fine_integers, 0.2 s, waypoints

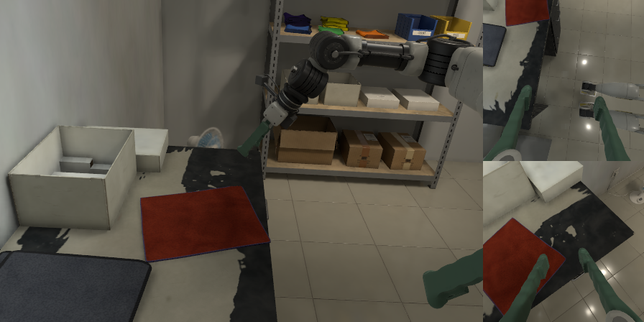R 555 -739 142, 49 -24 -84, -44 -90 0, 62. L 341 -5 336, 6 -43 -90, -100 2 -8, 124. Camera 612 283 613, -3 -89 -46, -100 0 6
55501,-73915,14186,28223,-6535,8375,6161,34071,-532,33639,19684,-20346,5259,12400

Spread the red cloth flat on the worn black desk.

done
